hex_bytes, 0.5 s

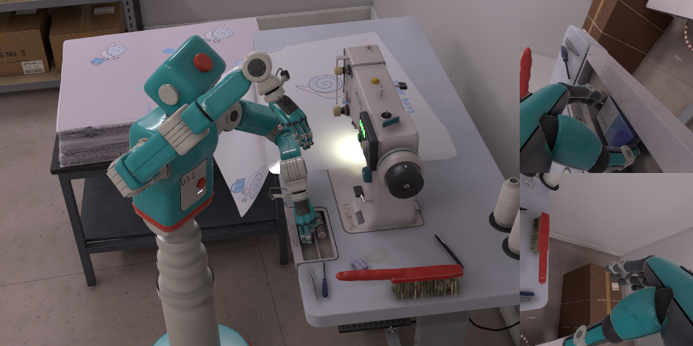R 18 954 1332, 0 100 0, 77 0 -63, 63, tips 10 -8 81, 14 69 82, 3 70 83, -8 70 80, -19 69 68. L 37 1359 1480, 17 99 2, -10 0 99, 41, tips 10 -6 82, 15 -58 83, 4 -58 82, -6 -26 42, -14 -26 37. Camera 2114, -3 62 79, 100 6 0

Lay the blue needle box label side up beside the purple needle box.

80080080080080080000080080080080080080080080080080080080080080080070366A63D8008008009498008008007FF8127FD80080C7FE8018017E47FE7FB7EE
